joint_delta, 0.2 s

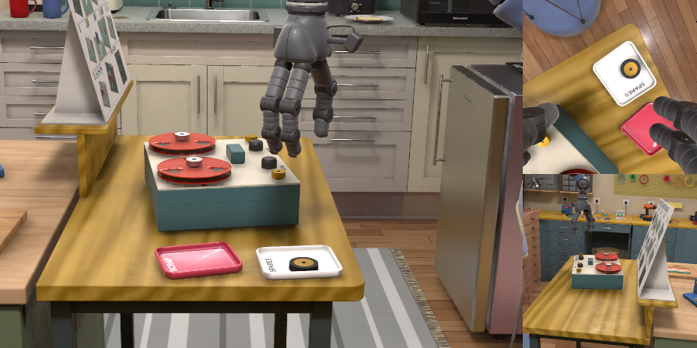R joints 129 3 -98 111 -69 34 131, 526 201 198, 0 0 -100, 33 95 0, 96, tips 0 -64 177, 15 54 178, -15 54 178. Torso joints 550. Base. Camera 355 1443 512, 18 -94 -29, -98 -19 2

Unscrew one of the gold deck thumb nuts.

R502519490509495501525482t500509500i500488500m500488500 B500500500
